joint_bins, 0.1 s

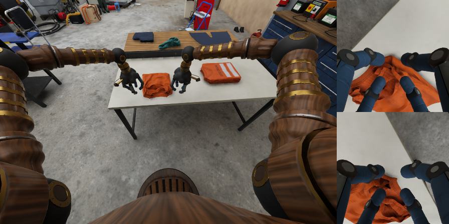R joints 36 99 -109 94 98 -62 -50, 754 -145 147, 9 11 -99, -26 96 8, 45, tips 0 -33 179, 32 0 179, 0 32 179, -32 0 179. L joints 37 99 -112 88 100 -61 -41, 787 193 138, 10 -10 -99, -3 99 -10, 45, tips 0 32 179, 32 0 179, 0 -33 179, -32 0 179. Torso joints 347. Base. Head -5 55. Camera 111 -6 760, 57 -5 -82, -9 -100 0

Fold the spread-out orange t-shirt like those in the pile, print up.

126 127 128 123 129 128 128 59 128 128 128 128 128 128 128 128 128 128 128 128 126 127 128 124 129 128 126 59 128 128 128 128 128 128 128 128 128 128 128 128 128 128 128 128 128 128
